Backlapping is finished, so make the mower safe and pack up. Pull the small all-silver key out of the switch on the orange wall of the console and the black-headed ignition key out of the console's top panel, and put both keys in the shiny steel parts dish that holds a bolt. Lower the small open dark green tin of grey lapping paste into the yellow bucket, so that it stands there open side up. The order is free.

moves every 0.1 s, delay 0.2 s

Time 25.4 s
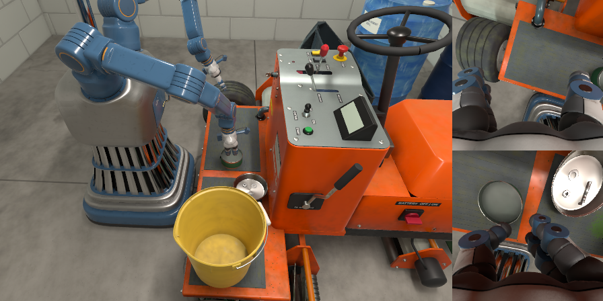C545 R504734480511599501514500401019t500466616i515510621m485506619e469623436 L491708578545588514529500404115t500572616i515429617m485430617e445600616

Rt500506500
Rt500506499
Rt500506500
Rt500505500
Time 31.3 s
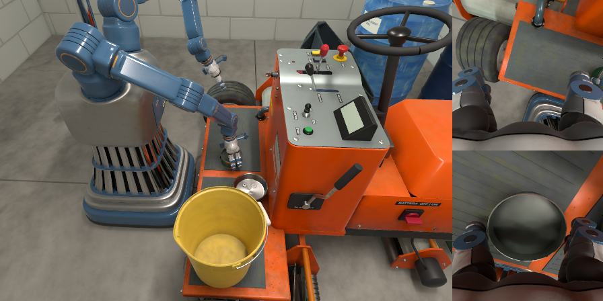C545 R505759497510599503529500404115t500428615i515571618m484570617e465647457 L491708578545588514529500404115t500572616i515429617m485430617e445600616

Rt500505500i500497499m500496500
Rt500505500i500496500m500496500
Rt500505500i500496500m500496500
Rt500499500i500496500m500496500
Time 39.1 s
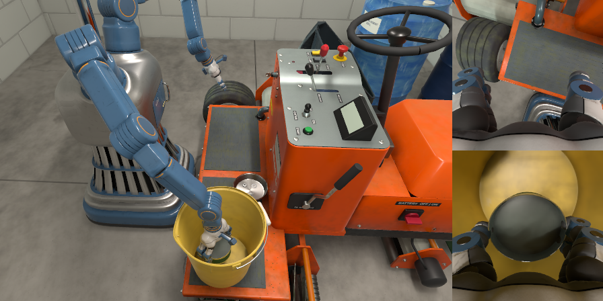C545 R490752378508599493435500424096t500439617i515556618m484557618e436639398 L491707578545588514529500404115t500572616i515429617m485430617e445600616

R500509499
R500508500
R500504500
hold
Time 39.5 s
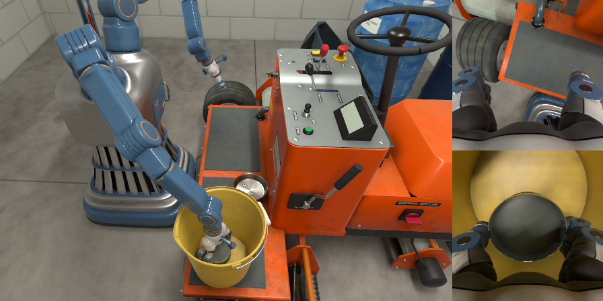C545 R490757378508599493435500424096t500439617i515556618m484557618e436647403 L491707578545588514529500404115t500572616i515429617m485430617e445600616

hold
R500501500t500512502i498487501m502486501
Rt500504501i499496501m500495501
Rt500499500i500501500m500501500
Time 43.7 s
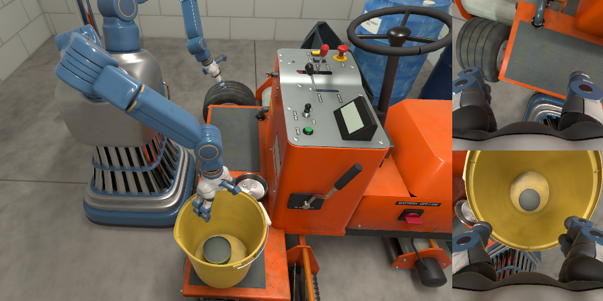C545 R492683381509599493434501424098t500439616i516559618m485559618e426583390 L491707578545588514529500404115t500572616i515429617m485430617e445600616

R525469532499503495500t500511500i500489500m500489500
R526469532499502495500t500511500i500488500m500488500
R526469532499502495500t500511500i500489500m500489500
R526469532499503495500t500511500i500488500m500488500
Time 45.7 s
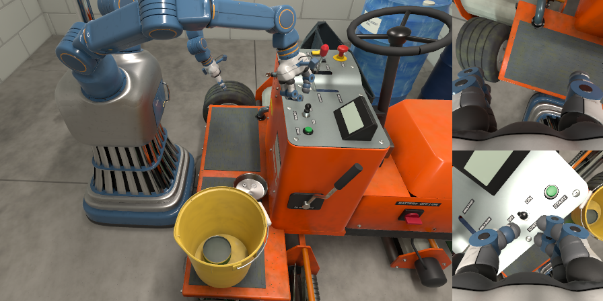C545 R555632442539590479425518437018t500479614i515521616m485520616e459572431 L491708578545588514529500404115t500572616i515429617m485430617e445600616

R501499500
hold
hold
hold
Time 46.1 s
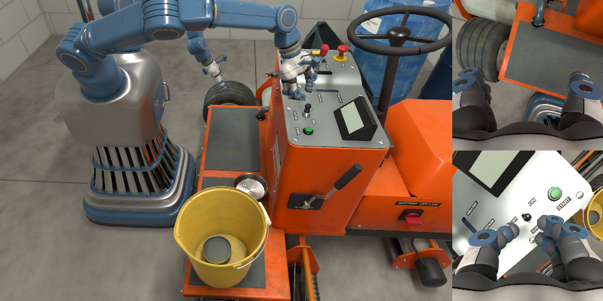C545 R556632443540589479425519437023t500477616i515522617m485522617e461573433 L491707578545588514529500404115t500572616i515429617m485430617e445600616

R501505500
R504512501
R506517501
R506519501
R506517500
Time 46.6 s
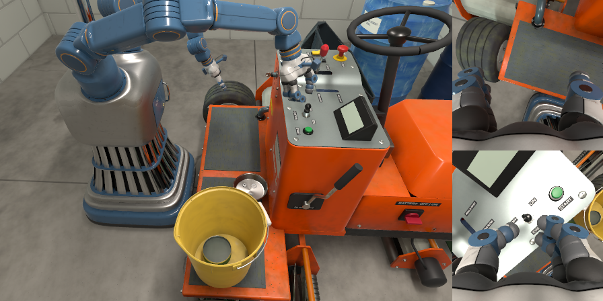C545 R557635443540589479425519437023t500476616i515522617m485522617e461575433 L491707578545588514529500404115t500572616i515429617m485430617e445600616

R506514500
R505511500
R504509500
R502505500
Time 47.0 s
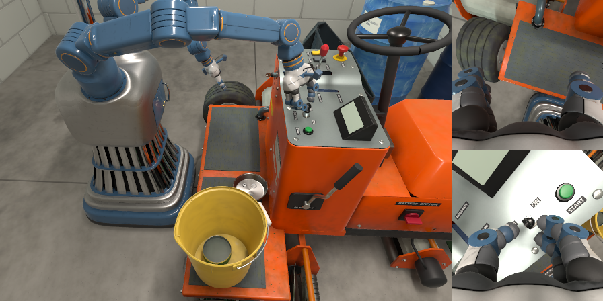C545 R560642443540589479425519437023t500476616i515522617m485522617e464580434 L491708578545588514529500404115t500572616i515429617m485430617e445600616

hold
hold
hold
hold
Rt500507501i500493500
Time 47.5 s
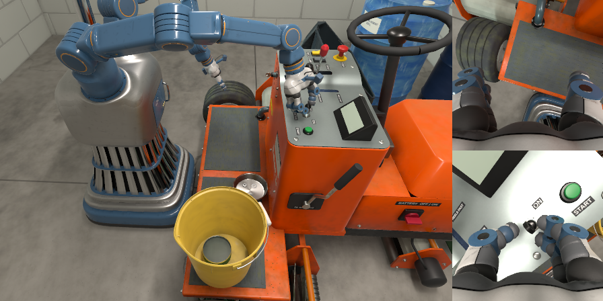C545 R561645443540589479425519437023t500476616i515522617m485522617e465582435 L491708578545588514529500404115t500572616i515429617m485430617e445600616

Rt500508500
Rt500509499
Rt500511496i500493499
Rt500511496i500493499
Ri500493499
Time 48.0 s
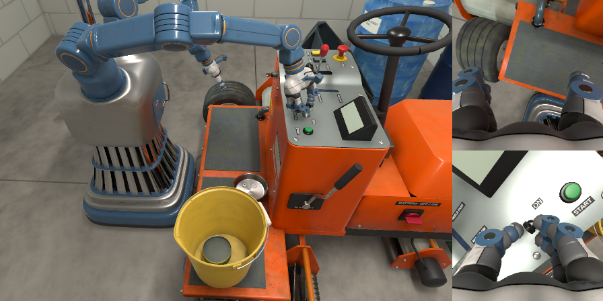C545 R561645443540589479425519437013t500484616i515516618m485522617e465582435 L491708578545588514529500404115t500572616i515429617m485430617e445600616

Ri500493499
Rt500505498i500493499
Rt500506497i499493498
Rt500507496i498493498
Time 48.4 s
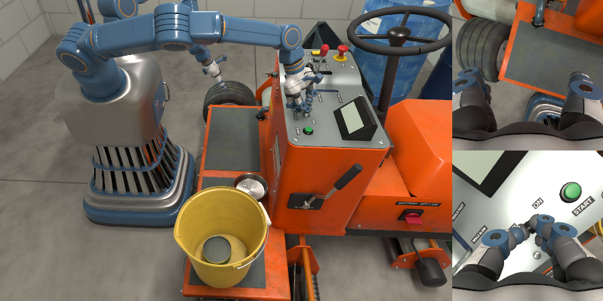C545 R561645443540589479425519437002t500492613i516511618m485522617e465582435 L491708578545588514529500404115t500572616i515429617m485430617e445600616

Rt500507495i496493498
Rt500506495i495493498
Rt500505494i493494497
hold
R500499500
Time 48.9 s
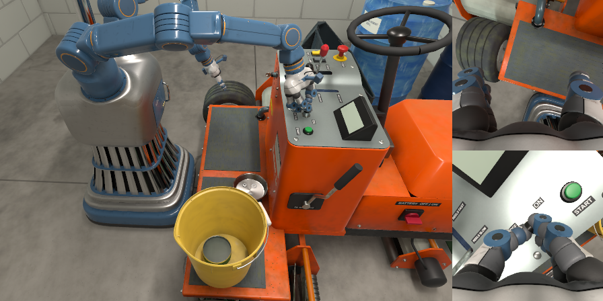C545 R561645443540589479425519437000t500495612i517510620m485522617e465582435 L491708578545588514529500404115t500572616i515429617m485430617e445600616

R500498500
R499497500
R499496500
hold
R499495500
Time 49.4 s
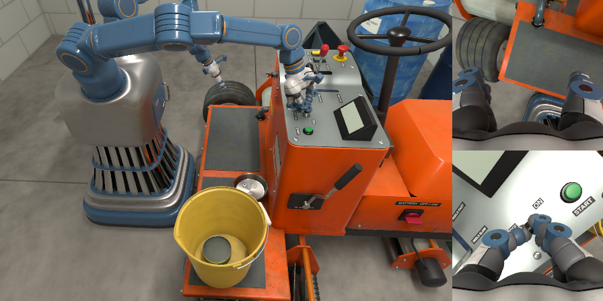C545 R561645443540589479425519437000t500494611i516510619m485522617e465582435 L491708578545588514529500404115t500572616i515429617m485430617e445600616

R499494500
R499493500
R499493500
R499493501
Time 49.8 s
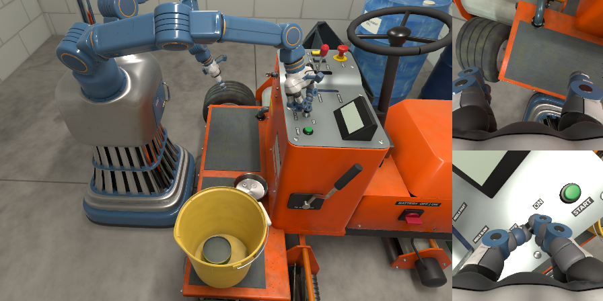C545 R561644443540589479425519437000t500494611i515510620m485522617e465582435 L491708578545588514529500404115t500572616i515429617m485430617e445600616

R499494501
R499494500
R499492500
R500490501
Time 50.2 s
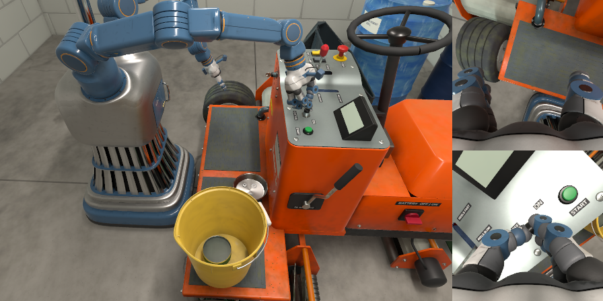C545 R561641443540589479425519437000t500495610i515510620m485522617e465581435 L491708578545588514529500404115t500572616i515429617m485430617e445600616

R500490501
R497490500
R495490499
R492490499
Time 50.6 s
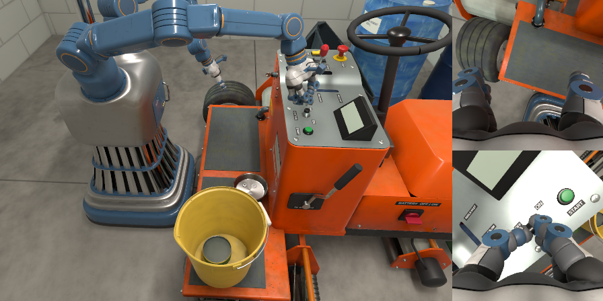C545 R561637443540589479425519437000t500496610i515511620m485522617e465579436 L491708578545588514529500404115t500572616i515429617m485430617e445600616

R490492500
R493495501
hold
hold
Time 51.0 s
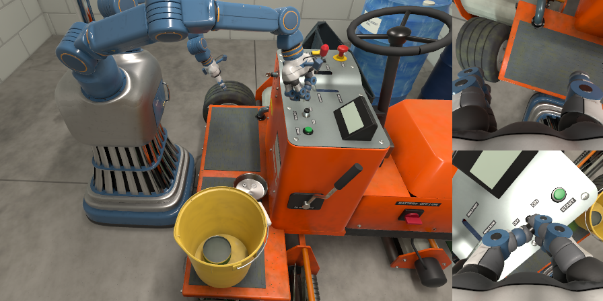C545 R558633443540589479425519437000t500496610i515511620m485522617e462575434 L491707578545588514529500404115t500572616i515429617m485430617e445600616

hold
R492500500
R483502501
R474504502
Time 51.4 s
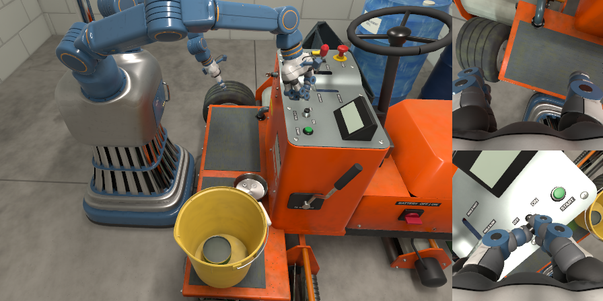C545 R557633443540589479425519437000t500496610i515511620m485522617e462575434 L491708578545588514529500404115t500572616i515429617m485430617e445600616

R466508503500500501500
R460514504
R458521505
R460528506500500501500
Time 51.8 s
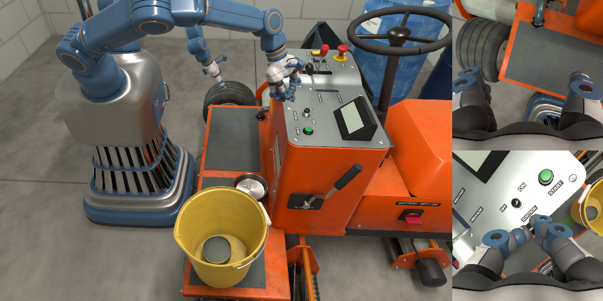C545 R545636445540589479425519437000t500496610i515511620m485522617e455567429 L491708578545588514529500404115t500572616i515429617m485430617e445600616

R465535506
R473541506500501501500
R481545505500501502500
R488548505
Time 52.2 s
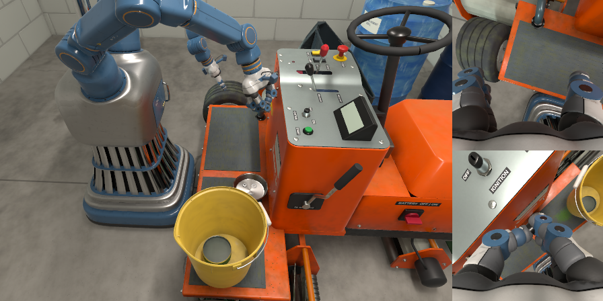C545 R529650447539589478424518437000t500496610i515511620m485522617e449562425 L491707578545588514529500404115t500572616i515429617m485430617e445600616

R494549505
R498549505
R501549504
R502550504501500501500e518538503
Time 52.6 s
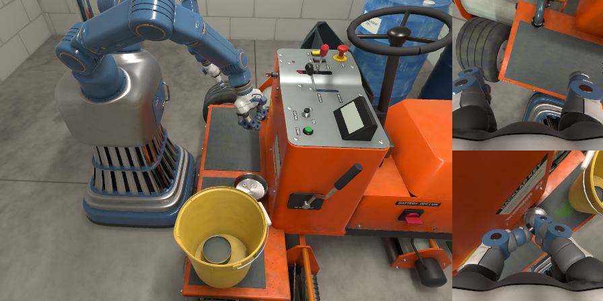C545 R524671450538590478424517438000t500496610i515511620m485522617e456570426 L491707578545588514529500404115t500572616i515429617m485430617e445600616

R503549504e517540504
R502549504e515539506
R502549504500501500500e513540507
R503550503
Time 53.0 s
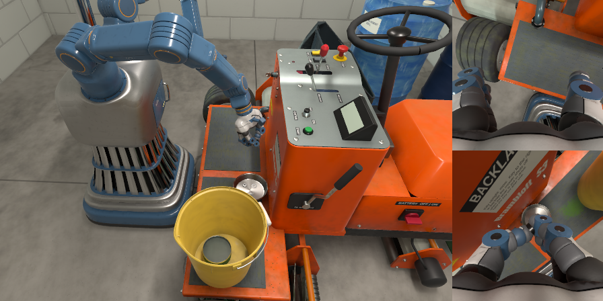C545 R525693451537591479423517438000t500496610i515511620m485522617e464586428 L491707578545588514529500404115t500572616i515429617m485430617e445600616

R503549503500500500500
R503548503
R503547503500500500500
R503541502
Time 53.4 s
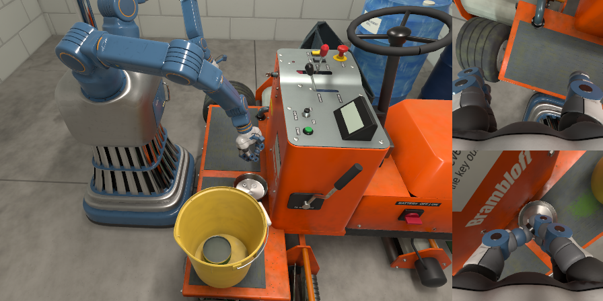C545 R527715453536591479423516438000t500496610i515511620m485522617e469604432 L491708578545588514529500404115t500572616i515429617m485430617e445600616

R502533502
R501524501500500500500
R501516501
R501507500
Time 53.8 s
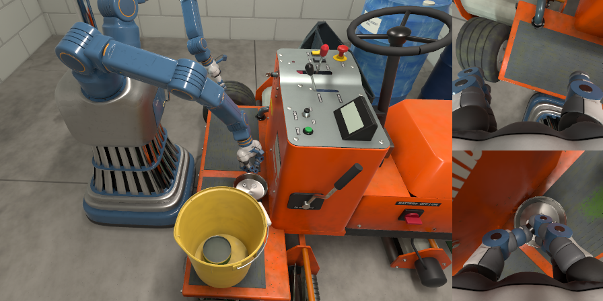C545 R528732454536591479423516438000t500496610i515511620m485522617e470620437 L491707578545588514529500404115t500572616i515429617m485430617e445600616

hold
hold
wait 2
R501506499
R502513498
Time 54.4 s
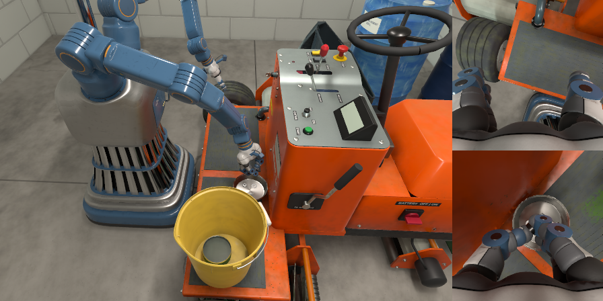C545 R528735454535591479423516438000t500496610i515511620m485522617e470625439 L491708578545588514529500404115t500572616i515429617m485430617e445600616

R502521497500501500500
R503526497
R504528496
R504526497
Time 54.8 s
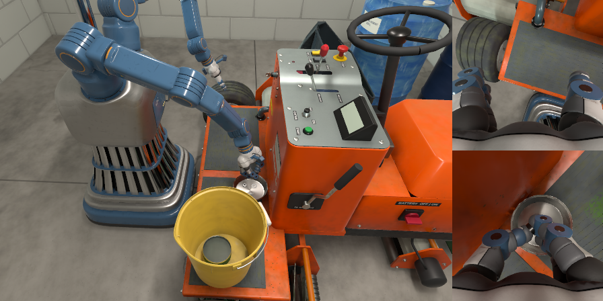C545 R529741453535591478422516439000t500496610i515511620m485522617e469630441 L491708578545588514529500404115t500572616i515429617m485430617e445600616

R502522498
R501517499
R500512499
R500509500
